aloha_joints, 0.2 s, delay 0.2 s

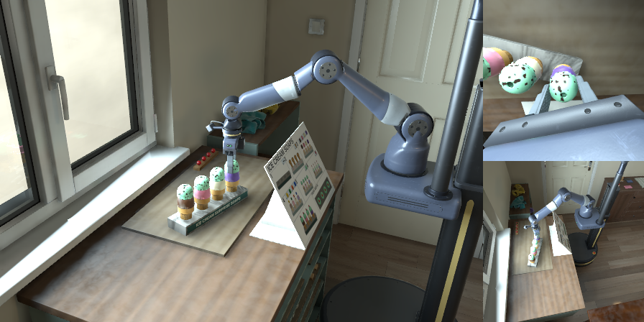R joints -22 64 47 0 69 7, 635 232 144, 0 0 -100, 26 -97 0, 51. Torso joints 575. Base. Camera 26 1608 900, 34 -83 -44, -92 -39 2
[-0.383, 1.120, 0.816, -0.002, 1.202, 0.120, 0.46, 0.575, 0.000, 0.000, 0.000]

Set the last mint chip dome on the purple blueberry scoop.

[-0.383, 1.122, 0.813, -0.003, 1.205, 0.121, 0.60, 0.575, 0.000, 0.000, 0.000]
